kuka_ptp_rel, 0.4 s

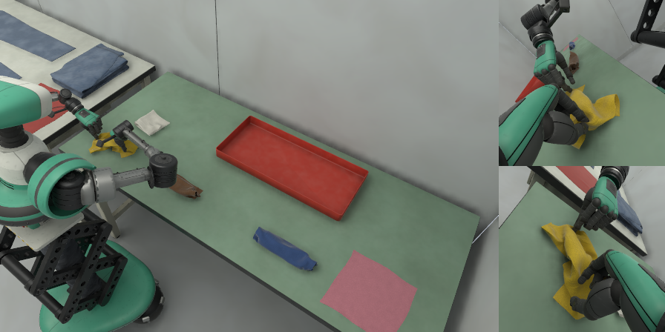R joints 80 28 -95 104 62 -44 7, 426 85 41, 10 0 -100, 27 96 3, 12, tips 15 28 125, 15 66 125, 6 44 74, -10 40 66, -21 39 59. L joints 35 71 -49 97 130 -62 -91, 404 235 31, 0 -32 -95, -1 95 -32, 0, tips 12 -43 123, 17 -53 126, 6 -45 63, -10 -43 56, -22 -42 51. Torso joints 253. Base. Camera -218 -1026 1274, 55 36 -76, 58 -82 3

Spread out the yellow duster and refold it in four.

R: PTP_REL {A1 -2.85, A2 -1.14, A3 -0.70, A4 -1.86, A5 -4.64, A6 1.16, A7 3.20}
R: GRIP(12.6)
L: PTP_REL {A1 -0.02, A2 0.03, A3 0.01, A4 0.05, A5 0.01, A6 0.03, A7 0.00}
L: GRIP(0.2)
